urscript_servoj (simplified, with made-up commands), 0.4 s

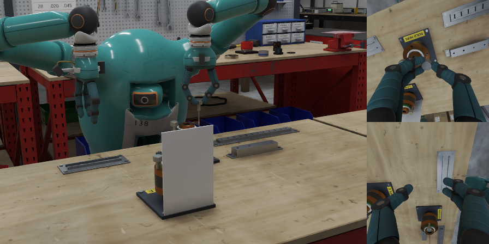R joints 119 92 -73 113 -69 98 50, 436 -302 1026, 1 -1 -100, -100 0 -1, 61, tips 0 -40 146, 12 38 147, -12 38 147. L joints 145 48 -96 98 -56 81 143, 445 14 1031, -2 -1 -100, 35 94 -2, 12, tips 0 15 145, 12 -14 146, -12 -14 146. Torso joints 405. Base. Camera 1627 -632 1320, -86 43 -26, 45 89 -2
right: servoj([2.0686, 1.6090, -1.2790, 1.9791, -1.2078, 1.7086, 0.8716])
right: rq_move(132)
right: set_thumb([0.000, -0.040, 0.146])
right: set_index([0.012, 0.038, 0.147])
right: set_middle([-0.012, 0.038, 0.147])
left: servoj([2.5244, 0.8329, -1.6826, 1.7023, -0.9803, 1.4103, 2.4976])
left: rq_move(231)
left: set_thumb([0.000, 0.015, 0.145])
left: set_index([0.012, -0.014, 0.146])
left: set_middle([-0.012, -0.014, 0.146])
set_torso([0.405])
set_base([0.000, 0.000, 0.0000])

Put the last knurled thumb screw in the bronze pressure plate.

right: rq_move(131)
right: set_index([0.012, 0.039, 0.147])
right: set_middle([-0.012, 0.039, 0.147])
left: servoj([2.5147, 0.8330, -1.6865, 1.7110, -0.9890, 1.3978, 2.5005])
left: rq_move(255)
left: set_thumb([0.000, 0.006, 0.142])
left: set_index([0.012, -0.006, 0.143])
left: set_middle([-0.012, -0.008, 0.144])
